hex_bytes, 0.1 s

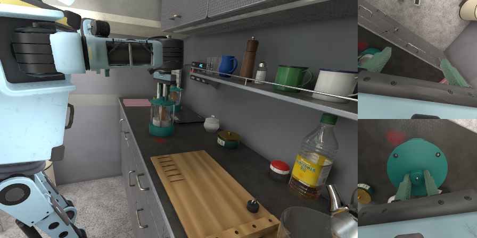R -62 209 941, 0 100 0, -81 0 59, 28. L -384 115 979, 0 100 0, -66 0 75, 110. Base. Camera 402, 3 32 95, 100 -8 0

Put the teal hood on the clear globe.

80A7F8833800800800FFF800800800800800800000800800800
